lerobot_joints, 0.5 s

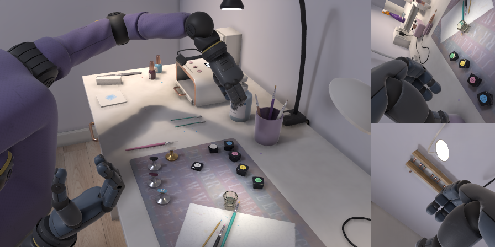R joints 71 23 -82 113 -97 -56 -48, 500 0 263, 0 1 100, 67 74 0, 38, tips 16 13 105, 26 67 106, 7 67 106. L joints -24 93 52 103 92 -59 -30, 558 496 150, 22 30 -93, -78 63 2, 28, tips 17 -18 105, 26 -62 107, 7 -62 107. Torso joints 150. Camera 785 -278 576, -36 77 -53, 91 42 1
{"right_j1.pos": 70.5, "right_j2.pos": 22.8, "right_j3.pos": -82.1, "right_j4.pos": 112.8, "right_j5.pos": -97.0, "right_j6.pos": -56.1, "right_j7.pos": -47.8, "right_grip.pos": 46, "right_thumb_x.pos": 16.4, "right_thumb_y.pos": 13.3, "right_thumb_z.pos": 105.4, "right_index_x.pos": 26.3, "right_index_y.pos": 66.8, "right_index_z.pos": 106.3, "right_middle_x.pos": 7.2, "right_middle_y.pos": 66.8, "right_middle_z.pos": 106.3, "left_j1.pos": -23.9, "left_j2.pos": 92.9, "left_j3.pos": 52.4, "left_j4.pos": 103.4, "left_j5.pos": 91.5, "left_j6.pos": -59.5, "left_j7.pos": -29.8, "left_grip.pos": 34, "left_thumb_x.pos": 17.0, "left_thumb_y.pos": -18.4, "left_thumb_z.pos": 105.4, "left_index_x.pos": 26.3, "left_index_y.pos": -61.9, "left_index_z.pos": 106.5, "left_middle_x.pos": 7.2, "left_middle_y.pos": -61.9, "left_middle_z.pos": 106.5, "t1.pos": 150.2}

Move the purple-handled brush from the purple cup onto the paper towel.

{"right_j1.pos": 70.5, "right_j2.pos": 22.8, "right_j3.pos": -82.1, "right_j4.pos": 112.8, "right_j5.pos": -96.9, "right_j6.pos": -56.1, "right_j7.pos": -47.8, "right_grip.pos": 46, "right_thumb_x.pos": 16.6, "right_thumb_y.pos": 12.9, "right_thumb_z.pos": 105.4, "right_index_x.pos": 26.3, "right_index_y.pos": 67.4, "right_index_z.pos": 106.3, "right_middle_x.pos": 7.2, "right_middle_y.pos": 66.9, "right_middle_z.pos": 106.3, "left_j1.pos": -22.8, "left_j2.pos": 95.2, "left_j3.pos": 51.5, "left_j4.pos": 104.2, "left_j5.pos": 67.1, "left_j6.pos": -54.6, "left_j7.pos": -14.5, "left_grip.pos": 34, "left_thumb_x.pos": 16.9, "left_thumb_y.pos": -18.7, "left_thumb_z.pos": 105.4, "left_index_x.pos": 26.3, "left_index_y.pos": -62.0, "left_index_z.pos": 106.5, "left_middle_x.pos": 7.2, "left_middle_y.pos": -62.0, "left_middle_z.pos": 106.5, "t1.pos": 150.2}
